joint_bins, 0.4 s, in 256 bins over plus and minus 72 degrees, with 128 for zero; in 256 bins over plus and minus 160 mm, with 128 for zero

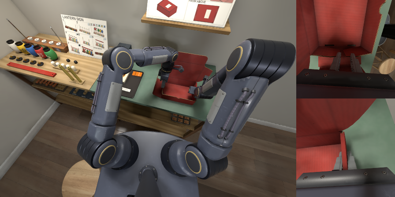R joints -18 38 -37 122 -9 -16 10, 501 -295 28, 59 -12 -80, -20 -98 -1, 9. L joints -22 64 16 62 -29 77 -56, 506 -63 73, -16 4 -99, -96 20 17, 25. Torso joints 495. Base. Head 5 60. Camera 39 5 672, 50 4 -87, 9 -100 0

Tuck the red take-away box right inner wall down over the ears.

132 134 131 127 128 123 129 10 128 129 128 127 128 128 128 61 128 128 128 128 128 128
